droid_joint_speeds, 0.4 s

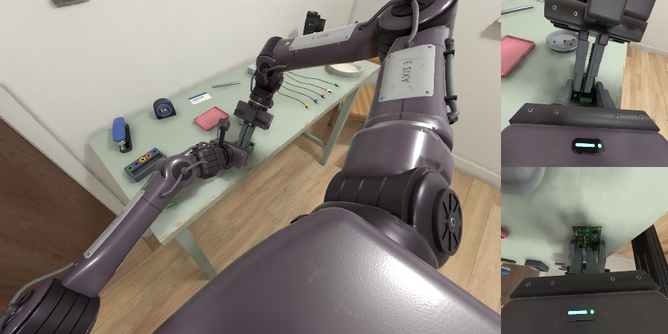R joints -45 116 21 88 -51 55 6, 454 -368 31, -6 61 -79, -95 -27 -14, 6. L joints 55 -12 -75 68 -30 -23 -124, 450 -368 15, 23 -81 -53, -96 -27 0, 44. Torso joints 598. Camera 107 -56 502, 43 -44 -79, -71 -71 0

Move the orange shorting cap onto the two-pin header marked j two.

[-0.02, 0.00, 0.00, 0.00, 0.02, -0.01, 0.00, 0.93, 0.00, 0.00, 0.00, 0.00, 0.00, 0.00, 0.00, 0.69, 0.000]
